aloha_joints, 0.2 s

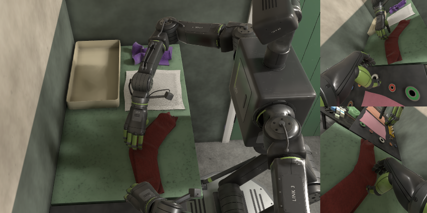R joints 78 33 -90 104 81 -49 -5, 438 -2 904, 1 -1 -100, 26 96 0, 50, tips 15 14 124, 21 79 125, 4 79 125, -12 80 122, -28 82 109. L joints 76 83 -79 109 119 -51 -46, 427 299 982, 8 -15 -99, -50 85 -17, 50, tips 15 -14 125, 21 -79 126, 4 -80 126, -12 -80 122, -28 -81 110. Torso joints 425. Base. Camera 415 799 1959, -4 -67 -74, -100 6 0
[1.323, 1.445, -1.384, 1.897, 2.076, -0.885, -0.807, 0.52, 0.015, -0.014, 0.125, 0.021, -0.079, 0.126, 0.004, -0.080, 0.126, -0.012, -0.080, 0.122, -0.028, -0.081, 0.110, 1.353, 0.582, -1.566, 1.818, 1.407, -0.863, -0.081, 0.52, 0.015, 0.014, 0.124, 0.021, 0.079, 0.125, 0.004, 0.079, 0.125, -0.012, 0.080, 0.122, -0.028, 0.082, 0.109, 0.425, 0.000, 0.000, 0.000]

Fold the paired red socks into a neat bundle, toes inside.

[1.324, 1.445, -1.384, 1.897, 2.076, -0.885, -0.807, 0.52, 0.015, -0.014, 0.125, 0.021, -0.079, 0.126, 0.004, -0.080, 0.126, -0.012, -0.080, 0.122, -0.028, -0.081, 0.109, 1.317, 0.583, -1.579, 1.808, 1.376, -0.836, -0.091, 0.52, 0.015, 0.014, 0.124, 0.021, 0.079, 0.125, 0.004, 0.080, 0.125, -0.012, 0.081, 0.122, -0.027, 0.082, 0.109, 0.425, 0.000, 0.000, 0.000]
